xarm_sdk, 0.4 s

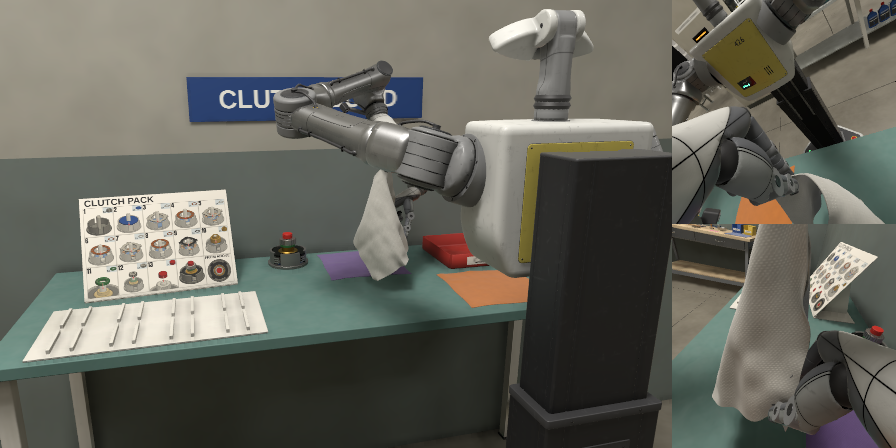R 576 99 152, -41 5 -91, 18 98 -2, 0, tips 17 39 135, 25 53 135, 8 55 137, -11 46 60. L 542 162 359, -1 0 -100, 94 35 -1, 0, tips 17 -43 135, 18 -55 135, 7 -49 68, -11 -46 60. Base. Camera -825 635 564, 94 -23 -25, -24 -97 0
right.set_servo_cartesian([575.6, 99.3, 152.2, -178.5, -24.3, 169.2])
right.set_gripper_position(0)
right.move_thumb(16.6, 39.3, 135.5)
right.move_index(25.4, 52.7, 135.3)
right.move_middle(8.2, 55.4, 136.8)
right.move_ring(-10.9, 46.3, 60.3)
left.set_servo_cartesian([542.2, 161.6, 359.4, -179.6, -0.1, 110.3])
left.set_gripper_position(0)
left.move_thumb(17.2, -43.2, 135.3)
left.move_index(18.0, -54.7, 135.4)
left.move_middle(6.8, -48.8, 67.6)
left.move_ring(-10.8, -46.3, 59.8)
base.move(0.0, 0.0, 0.0)

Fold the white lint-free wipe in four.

right.set_servo_cartesian([581.3, 86.5, 165.9, -176.4, -21.0, 156.7])
right.move_thumb(18.6, 55.3, 130.5)
right.move_index(24.2, 46.3, 132.7)
right.move_middle(6.5, 46.6, 132.2)
right.move_ring(-10.9, 46.0, 60.1)
left.set_servo_cartesian([550.1, 184.1, 356.8, -180.0, -0.2, 109.8])
left.move_thumb(18.5, -58.8, 130.1)
left.move_index(20.7, -42.6, 130.5)
left.move_middle(6.8, -48.4, 67.9)
left.move_ring(-10.8, -46.0, 60.2)
base.move(0.1, 0.0, 0.0)
